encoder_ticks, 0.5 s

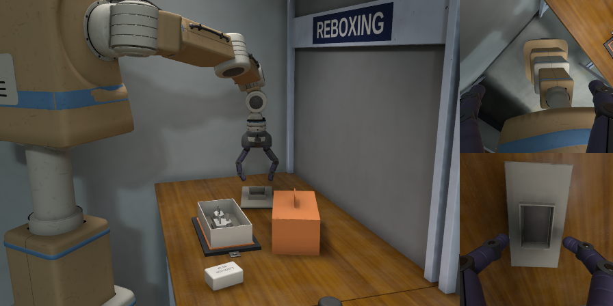R joints 81 16 -112 36 -68 14 -1, 500 -315 74, 0 0 -100, -43 90 0, 67, tips 0 -42 146, 0 41 146. L joints 134 12 -86 112 -84 45 -75, 266 101 424, 0 0 -100, 0 -100 0, 126, tips 0 75 146, 0 -74 147. Torso joints 669. Base. Camera -648 -860 459, 85 47 -24, 48 -88 -2
2965,2227,778,2454,1277,2203,2038,67,0,-42,146,0,41,146,3575,2184,1069,3328,1098,2556,1192,126,0,75,146,0,-74,147,669,0,0,2048

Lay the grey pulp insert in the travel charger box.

2951,2217,762,2433,1295,2215,2037,67,0,-42,146,0,42,146,3575,2184,1069,3328,1098,2556,1192,126,0,75,146,0,-74,147,669,0,0,2048
